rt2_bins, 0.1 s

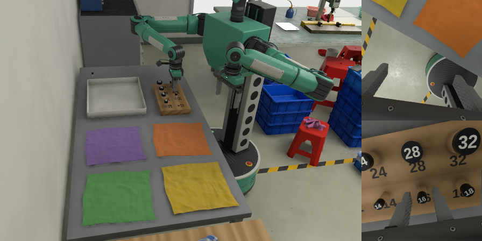R 406 -43 67, 1 -1 -100, -34 -94 1, 34. L 439 428 257, 0 -1 -100, -1 -100 1, 110. Base. Camera 1269 1282 938, -47 -67 -57, -84 54 6

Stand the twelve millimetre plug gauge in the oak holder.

0 131 124 139 128 128 128 175 128 128 128 128 128 128 0 128 128 128
